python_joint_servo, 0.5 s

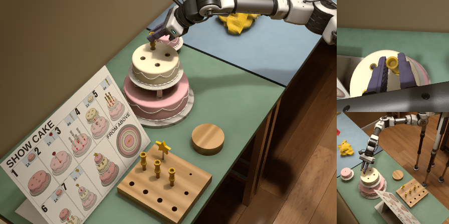R joints 13 92 -78 81 -111 58 29, 883 383 260, 54 52 -66, 68 -73 -2, 18. Torso joints 609. Base. Camera -121 974 1199, 56 -36 -75, -55 -84 -1
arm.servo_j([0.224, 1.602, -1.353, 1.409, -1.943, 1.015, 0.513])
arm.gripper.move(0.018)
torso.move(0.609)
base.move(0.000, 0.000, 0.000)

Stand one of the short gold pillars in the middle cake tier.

arm.servo_j([0.233, 1.576, -1.374, 1.424, -1.970, 0.993, 0.524])
arm.gripper.move(0.035)
